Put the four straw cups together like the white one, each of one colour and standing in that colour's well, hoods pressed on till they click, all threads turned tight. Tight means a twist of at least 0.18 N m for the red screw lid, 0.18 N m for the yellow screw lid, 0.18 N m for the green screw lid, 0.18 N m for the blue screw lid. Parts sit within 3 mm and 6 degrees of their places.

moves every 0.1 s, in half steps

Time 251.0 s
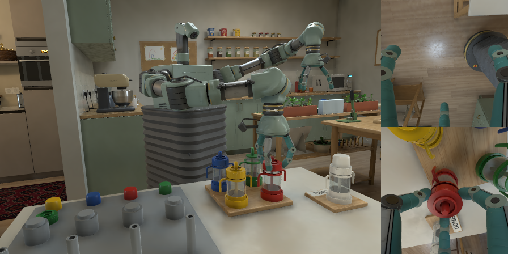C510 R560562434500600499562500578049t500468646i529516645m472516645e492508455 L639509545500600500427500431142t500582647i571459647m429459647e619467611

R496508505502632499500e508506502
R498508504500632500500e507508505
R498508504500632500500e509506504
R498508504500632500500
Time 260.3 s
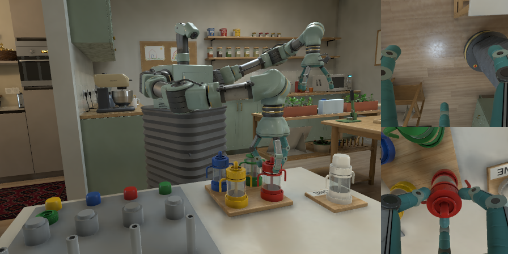C510 R560563434500600500586500449053t500465646i529517646m470517646e492510455 L639509545500600500427500431142t500582647i571459647m429459647e619467611

R497492499t500497500i503501500m498501500
Rt500497500i503501500m498501500
R498494501500476500500t500499500i502501500m498501500
R497496502500434500500t500499500i502501500m498501500
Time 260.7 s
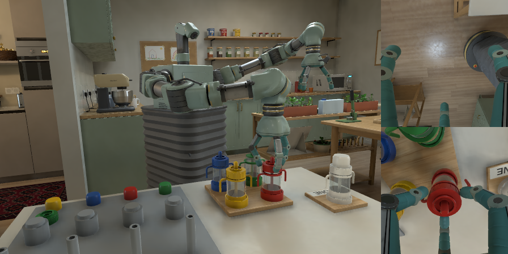C510 R560562434500600500587500451059t500462646i532519646m468518646e492509455 L639509545500600500427500431142t500582647i571459647m429459647e619467611

R497496502500394500500t500499500i502501500m498501500
R497498502500374500500t500498500e505488501
R498498501500368500500i502501501
R498498501500368500500t500499501
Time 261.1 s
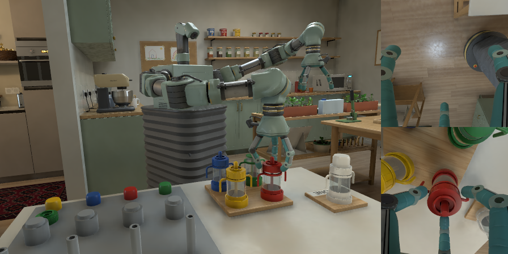C510 R560562434500600500598500518062t500460646i534520646m466519646e492507455 L639509545500600500427500431142t500582647i571459647m429459647e619467611

R498496501500368500500
R497498502500370500500
R497496502500370500500
R496498500500368500500
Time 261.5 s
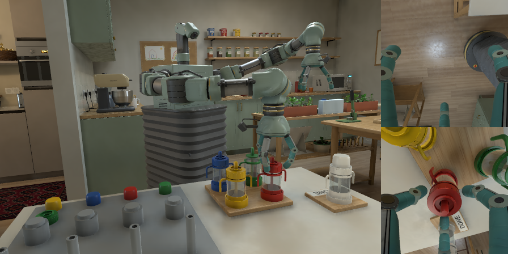C510 R560562434500600500555500583064t500460647i535520647m466519646e492503454 L639509545500600500427500431142t500582647i571459647m429459647e619467611

R497496499500368500500
R497498499500368500500
R497498502500370500500
R497498502502368499500
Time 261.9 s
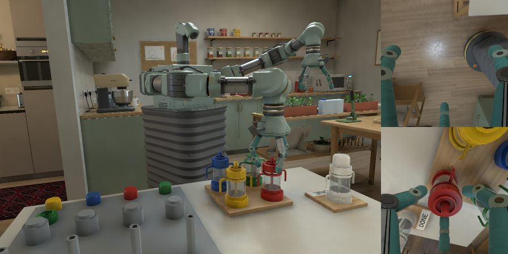C510 R560562434500600500488500599064t500460647i535520647m466519646e492500454 L639509545500600500427500431142t500582647i571459647m429459647e619467611

R497498502502368499500
R497496502500368500500
R498496501500370500500
R497498502500370500500
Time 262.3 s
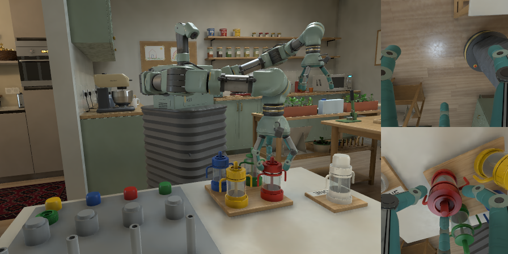C510 R560562434500600500420500560064t500460647i535520647m466519646e492497454 L639509545500600500427500431142t500582647i571459647m429459647e619467611

R498498501500368500500
R497498502500368500500e505498504
R497496502500368500500
R497498502502370499500
